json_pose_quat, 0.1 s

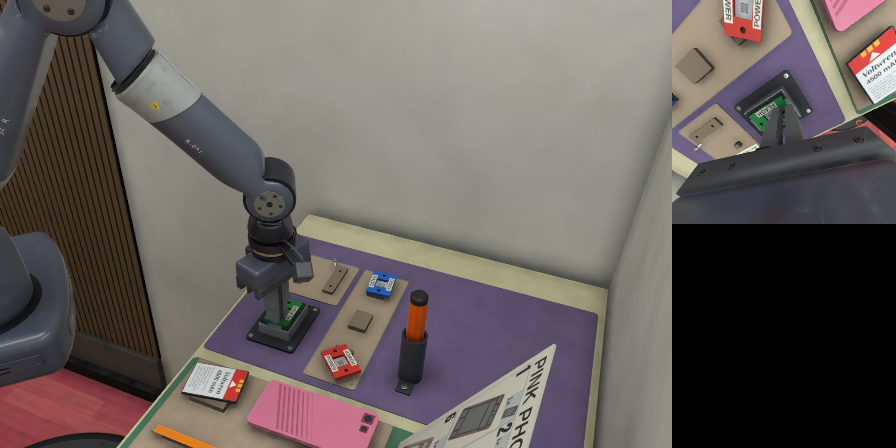R 469 -138 44, 0 0 -100, -89 -46 0, 7. Base. Camera 267 -829 714, 33 75 -57, 92 -39 1
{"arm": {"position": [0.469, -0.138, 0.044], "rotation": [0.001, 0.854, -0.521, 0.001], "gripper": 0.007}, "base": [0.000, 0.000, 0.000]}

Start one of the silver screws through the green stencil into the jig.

{"arm": {"position": [0.470, -0.138, 0.043], "rotation": [0.001, 0.702, -0.712, 0.005], "gripper": 0.005}}
